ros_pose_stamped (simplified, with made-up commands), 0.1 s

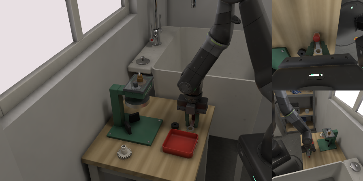R 322 -220 13, 0 0 -100, -91 40 0, 25. Camera 544 700 761, -1 -85 -53, -100 5 -7
pose: {position: {x: 0.3222, y: -0.2195, z: 0.0133}, orientation: {x: 0.546, y: -0.838, z: -0.002, w: 0.000}}
gripper: {position: 0.0247}

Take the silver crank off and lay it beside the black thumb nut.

pose: {position: {x: 0.3221, y: -0.2187, z: 0.0133}, orientation: {x: 0.546, y: -0.838, z: -0.002, w: 0.000}}
gripper: {position: 0.0312}
